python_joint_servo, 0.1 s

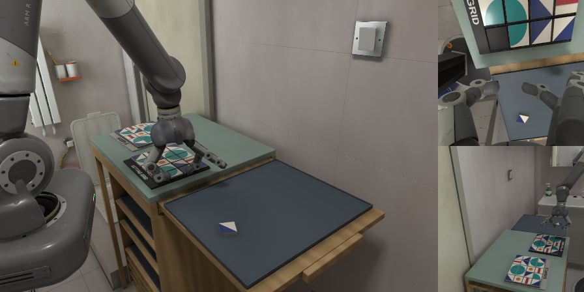R joints -40 12 -2 132 -11 38 20, 370 239 904, 4 1 -100, 99 16 4, 41, tips 0 -34 158, 30 120 161, 0 31 160, -30 124 157. Torso joints 725. Base. Camera 285 -550 1341, 23 88 -41, 96 -27 -3
arm.servo_j([-0.703, 0.218, -0.038, 2.312, -0.187, 0.666, 0.348])
arm.gripper.move(0.041)
arm.move_thumb(0.000, -0.034, 0.158)
arm.move_index(0.030, 0.120, 0.161)
arm.move_middle(0.000, 0.031, 0.160)
arm.move_ring(-0.030, 0.124, 0.157)
torso.move(0.725)
base.move(0.000, 0.000, 0.000)

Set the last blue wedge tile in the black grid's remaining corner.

arm.servo_j([-0.609, 0.206, -0.082, 2.331, -0.166, 0.657, 0.277])
arm.move_thumb(0.000, -0.033, 0.158)
arm.move_index(0.030, 0.123, 0.158)
arm.move_ring(-0.030, 0.124, 0.158)
